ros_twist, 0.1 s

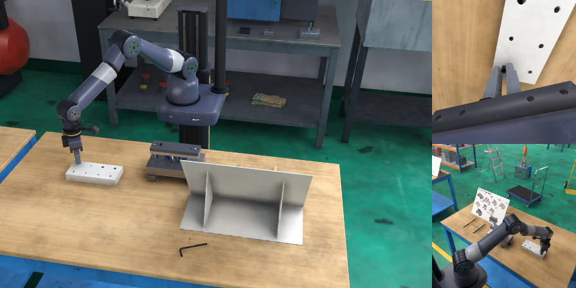R 582 -300 872, 0 0 -100, 86 51 0, 11. Base. Camera 1956 489 1969, -82 -14 -56, -18 98 2

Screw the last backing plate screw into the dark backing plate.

twist: {linear: {x: 0.000, y: 0.000, z: 0.000}, angular: {x: 0.00, y: 0.00, z: 0.00}}
gripper: {position: 0.000}
cmd_vel: {linear: {x: 0.000, y: 0.000}, angular: {z: 0.00}}
